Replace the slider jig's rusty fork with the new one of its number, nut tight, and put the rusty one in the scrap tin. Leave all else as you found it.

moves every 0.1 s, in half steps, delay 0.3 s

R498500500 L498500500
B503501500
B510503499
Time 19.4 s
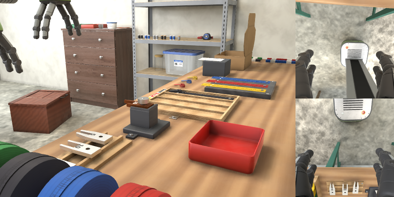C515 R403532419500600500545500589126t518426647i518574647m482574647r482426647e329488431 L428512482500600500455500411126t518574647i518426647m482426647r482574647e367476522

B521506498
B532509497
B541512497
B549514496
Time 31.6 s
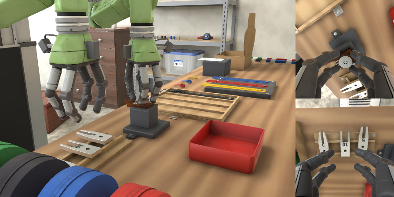C515 R465544385500600500547500588041t518471646i518529647m482529647r482471647e395495416 L496550426500600500529500404020t519518647i518482647m482481647r482518647e450495487

L498498502500624500500
L500500502500626500500t500497500i500503500m500503500r500497500
L500498500498626500500t500495500i500505500m500505500r500495500
L498500502500618500500t500495500m500505500r500495500
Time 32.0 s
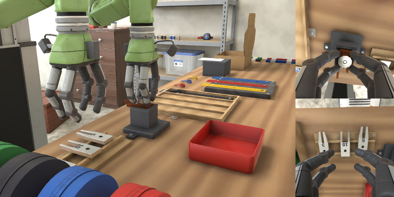C515 R465544385500600500547500588041t518471646i518529647m482529647r482471647e395495416 L496550426500600500454500411020t519518647i518482647m482481647r482518647e450493488

L498500502500574500500t500495500i500505500m500505500r500495500
L498498502500530500500t500495500i500505500m500505500r500495500
Lt500497499i500504499m500503499r500497499
Lt500496497i500506497m500506497r500494497
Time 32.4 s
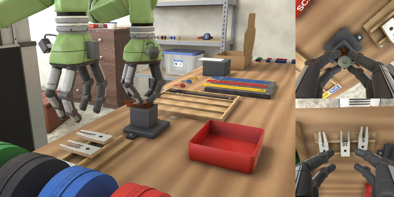C515 R465544385500600500547500588041t518471646i518529647m482529647r482471647e395495416 L496550426500600500403500476012t519514647i518486647m482486647r482514647e450491488

L498500502500490500500t500497498i500504498m500503498r500497498
L498500502500452500500t499495499i500506498m500505499r500495499
L498498502500412500500t499494499i500507498m500505499r500495499
L498498502500390498500i500508497m500507498r500494498
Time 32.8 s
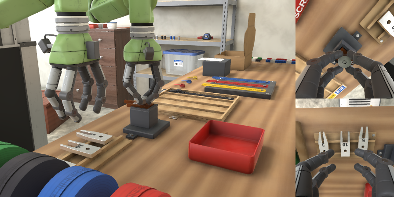C515 R465544385500600500547500588041t518471646i518529647m482529647r482471647e395495416 L496550426500600500402500481006t519511646i518489646m482490645r482509645e450490488

L498498502500382498500t500494498i500508497m500508497r500494498
L498498502500382500500t500493497i500509496m500509496r500492497
L498498502498382500500i500509496
L498498502500382500500t500495498i500508497m500506498r500494498
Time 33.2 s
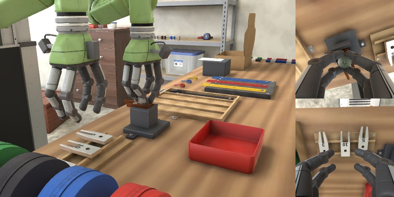C515 R465544385500600500547500588041t518471646i518529647m482529647r482471647e395495416 L496550426500600500431500428000t519508646i518492645m482492645r482507645e450492488

L498498502500384500500t500497499i500505498m500504499r500496499
L498498502500384500500t499498499i500503499m500502499r500498499
L498498502500382500500t499499499i500502499m500501499r500499499
L498498502500382500500t499499500i500501500m500501500r500499500
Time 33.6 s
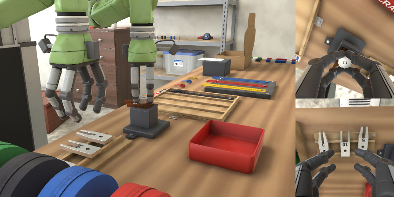C515 R465544385500600500547500588041t518471646i518529647m482529647r482471647e395495416 L496550426500600500508500400000t519507646i518493645m482494645r482506645e450495488

L498498502500384500500m500500501r500499500
L498498502500384500500t500497499i500503499m500503499r500497499
L498498502500382500500t500498499i500502499m500502499r500498499
L498498502502382500500m500501499e502500498
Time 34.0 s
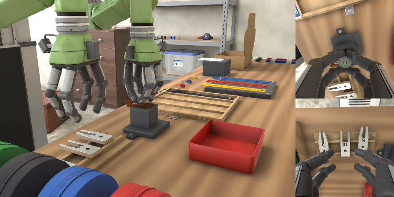C515 R465544385500600500547500588041t518471646i518529647m482529647r482471647e395495416 L496550426500600499579500439000t519509646i518493646m482493645r482507645e450497488

L498498502502382500500t499499500i500501500r500499500
L498498504500384500500
L498498504500384500500i500500499m500500501r500500501
L498500504500384500500t500500499i500500499
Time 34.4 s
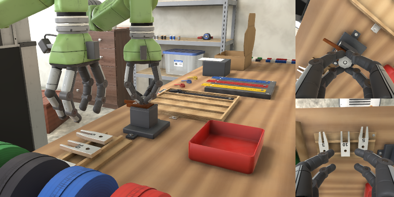C515 R465544385500600500547500588041t518471646i518529647m482529647r482471647e395495416 L496550426500600500598500518000t519508646i518493646m482493646r482507645e450499487

L498500504500382500500
L498500502500384500500r500501500
L496500502500382500500i500501500m500501499
L496498502500382500500
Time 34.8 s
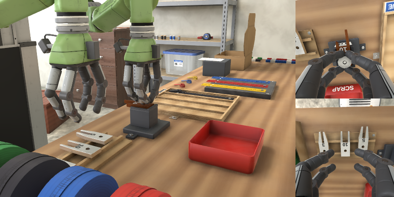C515 R465544385500600500547500588041t518471646i518529647m482529647r482471647e395495416 L496550426500600500553500585001t519508646i518492646m482492647r482507646e450501487

L498498502498384500500t500499500i500502500m500502499r500500499
L498498502498384500500t500497499i500505498m500505498r500497498
L498498502500384500500t500496499i500506497m500506497r500496498
L498498502500384500500t499500500i500502499m500502499r500499500
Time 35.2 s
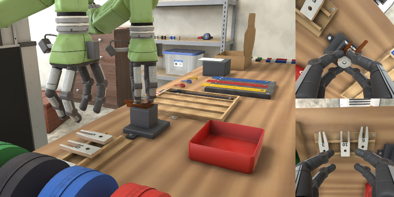C515 R465544385500600500547500588041t518471646i518529647m482529647r482471647e395495416 L496550426500600500463500593001t519509646i518491646m482491646r482507646e451503487

L498498502500390500500t500506501i500495500m500495500r500506501
L498498502500428500500t500510501i500491501m500491501r500511502
Lt500510501i500490501m500490501r500512502
Li500491501m500491501r500509501
